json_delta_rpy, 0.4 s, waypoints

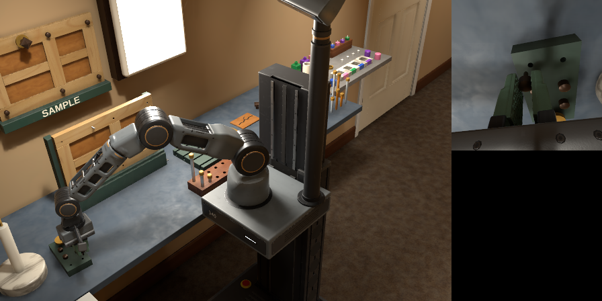R 553 -257 881, -1 -2 -100, 99 -11 -1, 14. Base. Camera 960 883 1964, -56 -61 -56, -71 70 -5

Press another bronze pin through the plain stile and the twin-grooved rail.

{"arm": {"position": {"x": -118.4, "y": -49.7, "z": 27.4}, "rotation": {"roll": -27.2, "pitch": 6.8, "yaw": -2.2}, "grip": 0.00}}
